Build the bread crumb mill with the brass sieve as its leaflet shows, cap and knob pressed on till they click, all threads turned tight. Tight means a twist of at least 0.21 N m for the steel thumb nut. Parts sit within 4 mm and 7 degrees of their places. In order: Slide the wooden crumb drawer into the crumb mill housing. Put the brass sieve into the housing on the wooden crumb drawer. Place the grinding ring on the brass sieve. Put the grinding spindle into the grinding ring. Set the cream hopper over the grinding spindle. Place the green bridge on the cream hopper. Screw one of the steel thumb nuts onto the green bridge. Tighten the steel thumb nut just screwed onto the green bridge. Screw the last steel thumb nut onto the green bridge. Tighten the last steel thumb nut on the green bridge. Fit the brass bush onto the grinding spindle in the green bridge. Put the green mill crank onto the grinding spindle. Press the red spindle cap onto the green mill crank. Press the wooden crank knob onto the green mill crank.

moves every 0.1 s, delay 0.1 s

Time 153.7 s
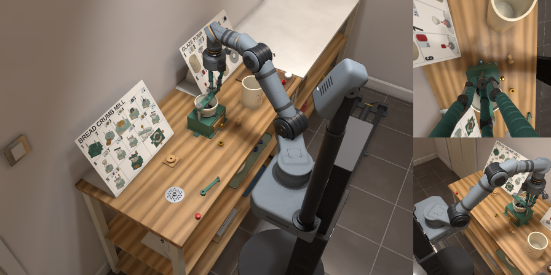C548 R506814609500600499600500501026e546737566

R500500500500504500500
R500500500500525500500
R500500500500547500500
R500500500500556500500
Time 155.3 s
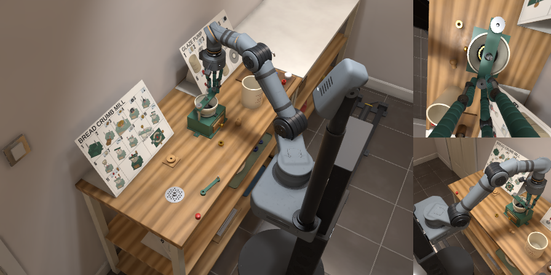C548 R506814609501600499402501480026e545737566

R500500500501558500500
R500500500501558500500
R500500500501558500500e502501500
R500500500501558500500
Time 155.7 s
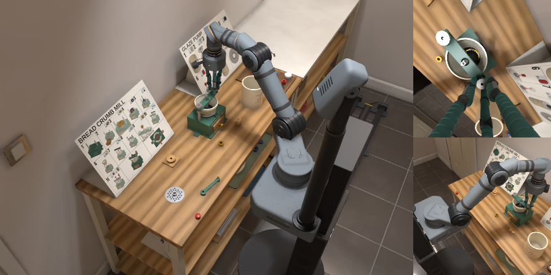C548 R506814609500600499423501564026e546736566

R500500500501559500500
R500500500501559500500
R500500500501558500500
R500501500501558499500
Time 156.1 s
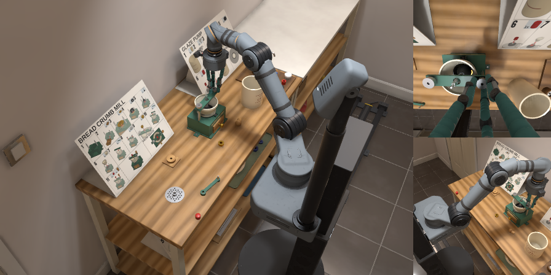C548 R506814609500600499513501599025e545736565

R500501500501558499500e499502500
R500501500500558500500
R500501500500554500500
R500501500500534500500
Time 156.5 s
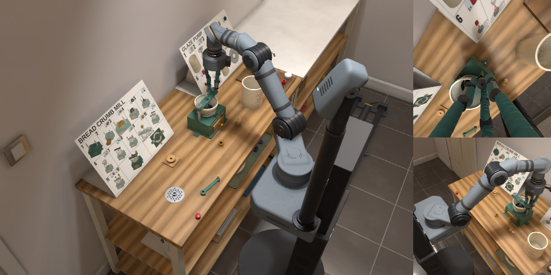C548 R506814609500600499578500562025e545736565

R500501500500512500500
hold
hold
R500500500500500500510
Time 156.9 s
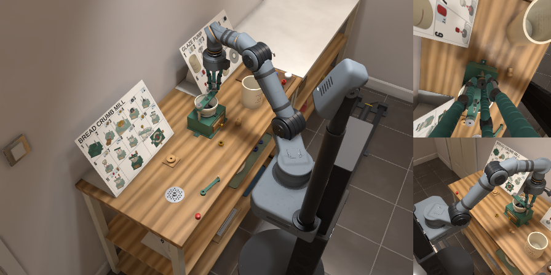C548 R506814609500600499589500545025e545736565

hold
hold
hold
R500500500500495500500
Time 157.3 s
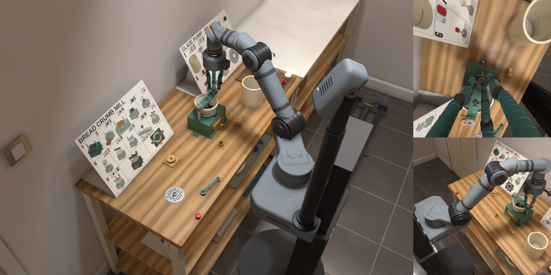C548 R506814609500600499589500545036e545736565

R500500500500475500500
R500500500500454500500
R500500500500444500500
R500500500500442500500
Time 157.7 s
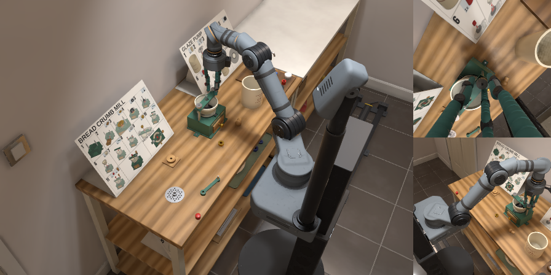C548 R506814609500600499549501587036e545736565

R500500500500442500500
R500500500500442500500e501503502
R500500500500442500500
R500500500499442500500
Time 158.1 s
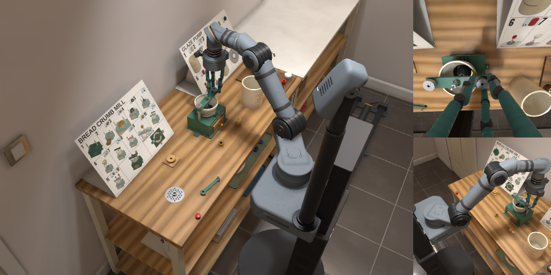C548 R506814609500600499453501588036e546736565

R500500500499442500500
R500501500500442500500
R500500500500443500500
R500499500500442500500
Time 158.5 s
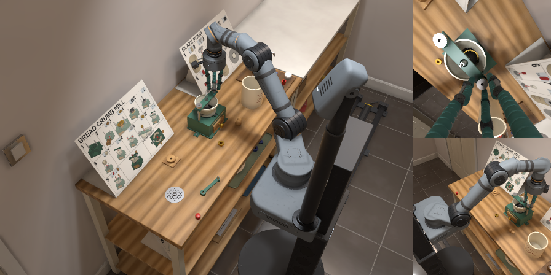C548 R506814609500600499405500530036e546736565

R500500500499442500500
R500501500499442499500e501504502
R500500501500442500500
R501500500500447500500
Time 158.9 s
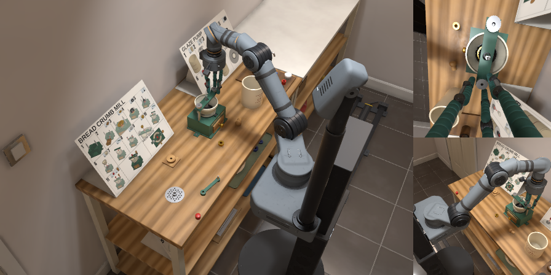C548 R506814609500600499417500444036e546737566

R500500500500468500500
R499500500499489500480
hold
R500500500500500500500
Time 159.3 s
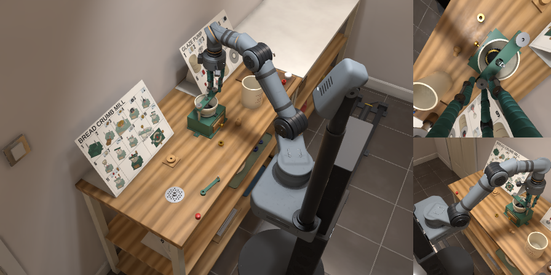C548 R506814609500600499437499423029e546737566

hold
R500500500
hold
hold
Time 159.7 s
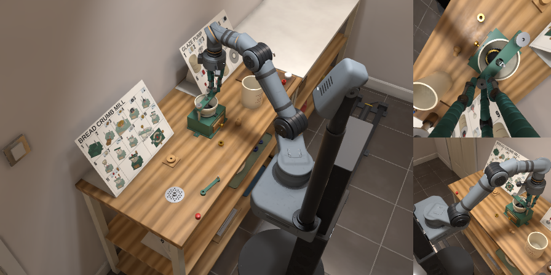C548 R506814609500600499437499423026e546737566

hold
R500500500500504500500
R500500500500522500500
R500500500500541500500
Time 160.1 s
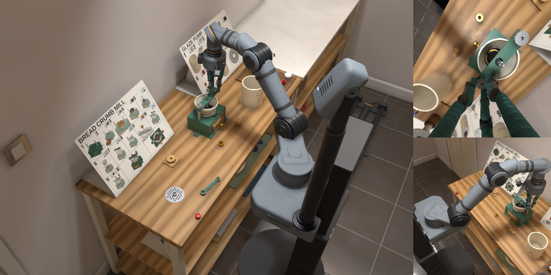C548 R506814609500600499426499433025e546737566

R500500500501549500500
R500500500501550500500e500502500
R500500500501551500500
R500500500501551500500
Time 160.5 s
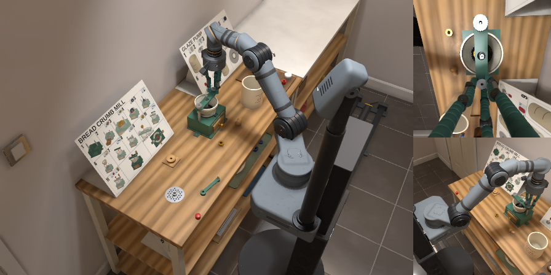C548 R506814609500600499401500512025e546737566

R500500500501551500500
R500500500501550499500
R500500500501550499500
R500500500501550499500
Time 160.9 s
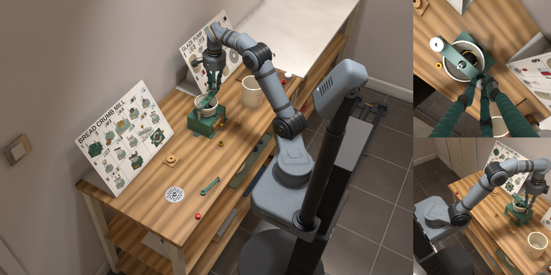C548 R506814609500600499438501578025e545736565

R500500500501549499500e501502500
R500500500501546499500
R500500500501540500500
R500500500501535500500
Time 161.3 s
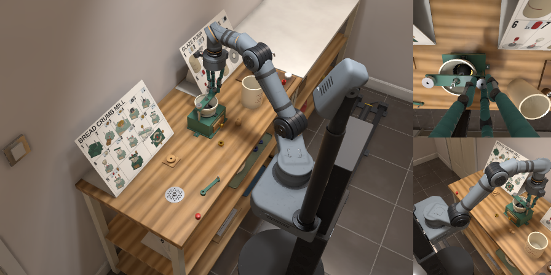C548 R506814609500600499492501600025e546736566

R500500500500529500500
R500500500500524500500
R500500500500518500500
R500500500500514499500
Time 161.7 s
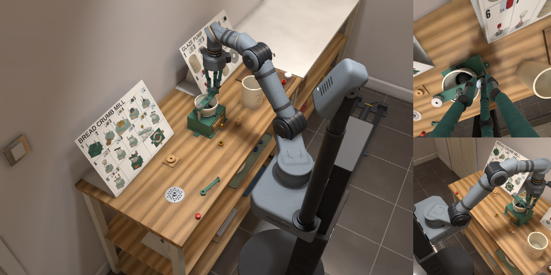C548 R506814609500600499528501596025e546736566

R500500500500510499500
R500500500500507500500
hold
hold
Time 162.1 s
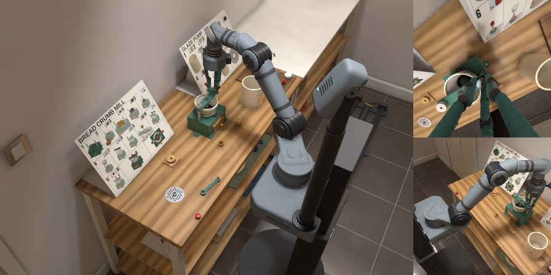C548 R506814609500600499537501593025e545736565

R500500500500501500510
hold
hold
hold
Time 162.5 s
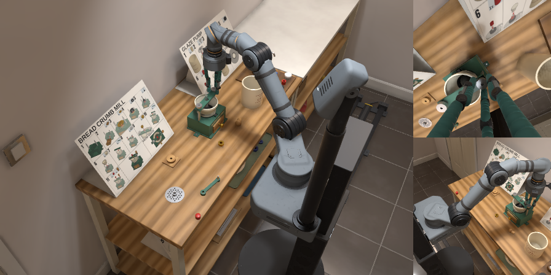C548 R506814609500600499538501593036e545736565

R500499500
R500494500
R500488499
R501479496
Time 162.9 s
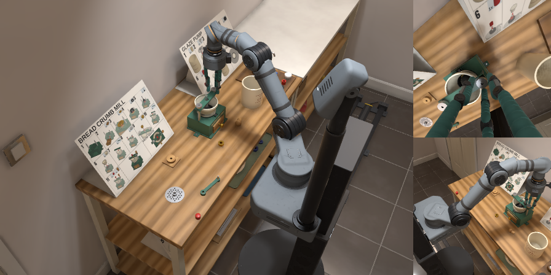C548 R506812609500600499538501592036e545735565

R502473490500498499500
R504478478501495499500
R505488466500492500510
R508501456500490500500
